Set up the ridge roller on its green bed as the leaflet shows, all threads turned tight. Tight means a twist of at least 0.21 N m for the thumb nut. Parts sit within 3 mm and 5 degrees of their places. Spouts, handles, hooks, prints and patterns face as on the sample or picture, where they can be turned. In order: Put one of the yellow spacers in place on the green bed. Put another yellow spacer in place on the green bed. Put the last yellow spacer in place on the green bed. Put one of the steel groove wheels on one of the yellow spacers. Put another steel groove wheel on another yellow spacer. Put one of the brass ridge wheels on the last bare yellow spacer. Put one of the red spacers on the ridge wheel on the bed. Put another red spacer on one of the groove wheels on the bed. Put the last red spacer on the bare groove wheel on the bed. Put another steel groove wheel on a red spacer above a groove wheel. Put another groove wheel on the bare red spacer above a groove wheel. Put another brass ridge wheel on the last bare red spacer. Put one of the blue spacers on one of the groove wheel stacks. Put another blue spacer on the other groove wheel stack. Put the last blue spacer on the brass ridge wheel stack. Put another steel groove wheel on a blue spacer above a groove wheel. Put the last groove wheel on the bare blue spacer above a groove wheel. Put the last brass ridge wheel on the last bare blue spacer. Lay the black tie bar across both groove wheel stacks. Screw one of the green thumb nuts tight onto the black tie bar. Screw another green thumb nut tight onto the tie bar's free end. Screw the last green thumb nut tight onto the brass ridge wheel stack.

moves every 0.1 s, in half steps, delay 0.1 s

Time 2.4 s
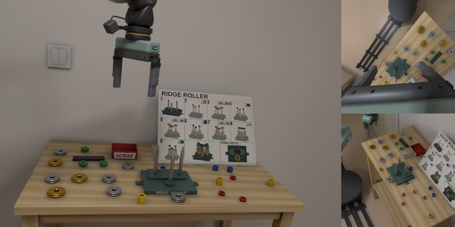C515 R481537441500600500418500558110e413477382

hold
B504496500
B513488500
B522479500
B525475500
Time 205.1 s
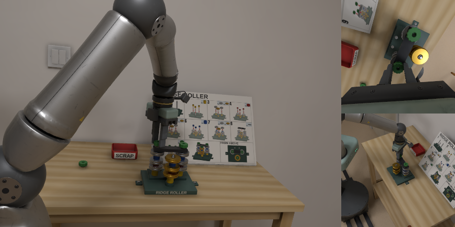C515 R501587480500600500563500422028e485491399

R500500500500592500500
R500500500500606500500
R500500500500606500500e476490512
R500500500500608500500
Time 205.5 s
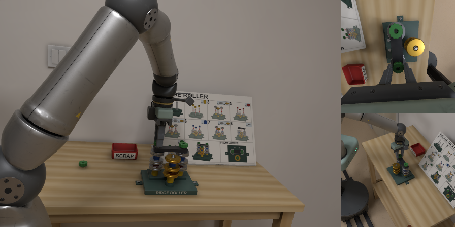C515 R501587480500600500502500400028e479488402

R500500500500608500500
R500500500500608500500
R500500500500608500500
R500500500500608500500
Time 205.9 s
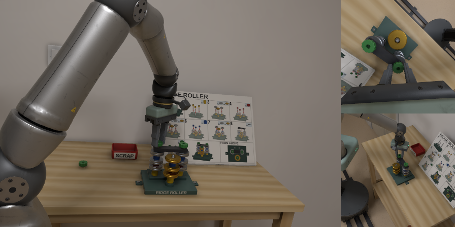C515 R501587480500600500420500440028e474487405

R500500500500608500500
R500500500500608500500
R500500500500606500500
R500500500500606500500
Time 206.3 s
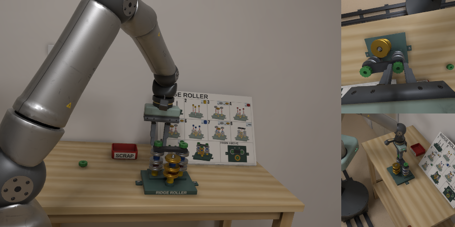C515 R501587480500600500402500519028e469485407

R500500500500608500500
R500500500500608500500
R500500500500608500500
R500500500500608500500
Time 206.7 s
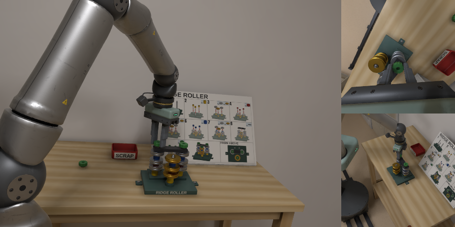C515 R501587480500600500439500579028e464485410

R500500500500606500500e490500507
R500500500500608500500
R500500500500608500500
R500500500500608500500
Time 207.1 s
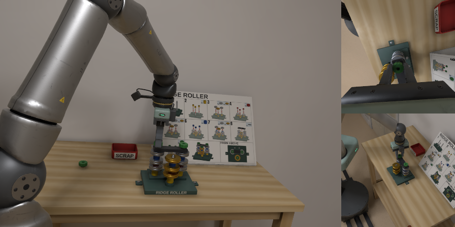C515 R501587480500600500518500598028e461485411

R500500500500608500500
R500500500500608500500
R500500500500606500500
R500500500500606500500
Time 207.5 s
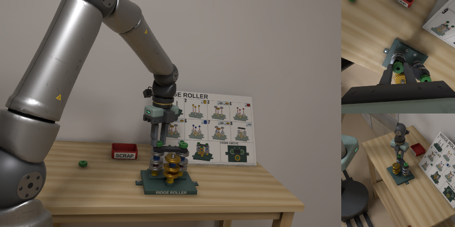C515 R501587480500600500585500553028e457485414

R500500500500600500510
R500500500500562500500
R500500500500520500500
hold
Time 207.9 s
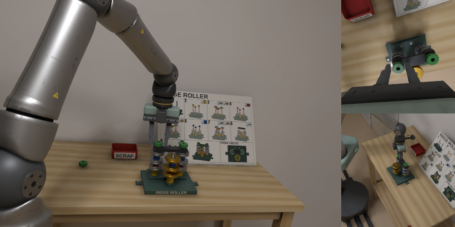C515 R501587480500600500600500497038e455485415

R500502500500500500500
hold
R500500500
hold
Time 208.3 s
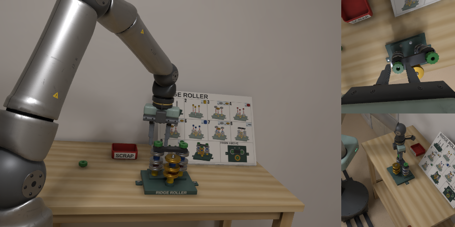C515 R501587480500600500600500497038e455485415

hold
R500500500500454500500
R500500500500408500500
R502500499500394500500
R500500500500392500500
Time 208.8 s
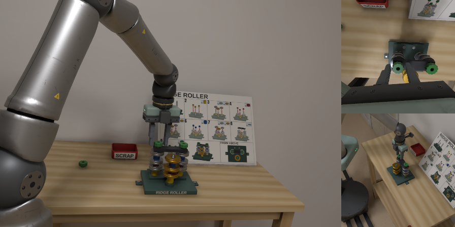C515 R501587480500600500586500550038e458485414

R500500500500392500500
R500500500500392500500e521500487
R500500500500392500500
R500500500500392500500
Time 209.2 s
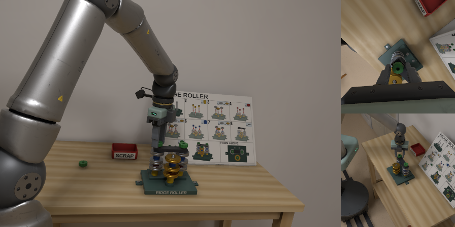C515 R502587480500600500521500598038e462485411

R498500501500392500500
R500500500500394500500
R499500498500392500500
R500500500500392500500
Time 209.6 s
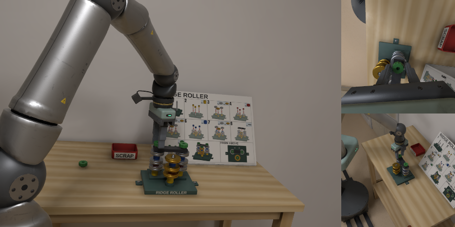C515 R501587480500600500441500581038e465485409

R500500500500392500500
R500500500500394500500
R500500500500394500500
R500500500500392500500e525506488
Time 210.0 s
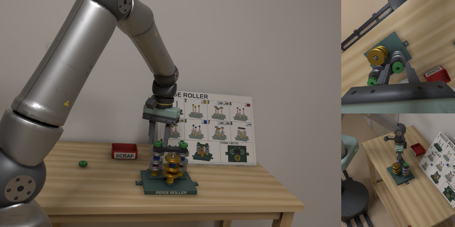C515 R501587480500600500401500511038e469485407

R500500500500392500500
R502500499500392500500
R500500500499392498500
R500500500500394500500
